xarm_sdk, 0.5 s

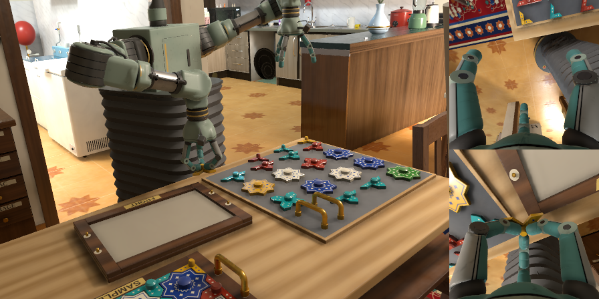R 370 -274 66, 0 0 -100, -99 -17 0, 9, tips 0 -14 132, 11 6 132, -10 5 131. L 420 243 299, 0 0 -100, 0 -100 0, 142, tips 0 82 147, 71 -41 147, -71 -41 147. Base. Camera 1006 -1123 507, -51 79 -34, 85 53 -6
right.set_servo_cartesian([370.1, -274.0, 65.7, -179.9, 0.2, -80.2])
right.set_gripper_position(54)
right.move_thumb(0.0, -13.7, 131.6)
right.move_index(11.0, 6.2, 131.6)
right.move_middle(-9.9, 5.3, 131.3)
left.set_servo_cartesian([419.8, 243.3, 299.1, 179.9, 0.1, 0.2])
left.set_gripper_position(850)
left.move_thumb(0.0, 82.0, 146.6)
left.move_index(71.1, -41.0, 146.5)
left.move_middle(-71.1, -41.0, 146.5)
base.move(0.0, 0.0, 0.0)

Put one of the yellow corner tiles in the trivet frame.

right.set_servo_cartesian([324.7, -453.0, 65.1, -180.1, 0.2, -44.0])
right.set_gripper_position(0)
right.move_thumb(0.0, -8.7, 128.5)
right.move_index(4.4, 0.9, 127.1)
right.move_middle(-3.9, 2.3, 127.4)
left.set_servo_cartesian([419.9, 242.9, 299.2, 180.0, 0.1, 0.2])
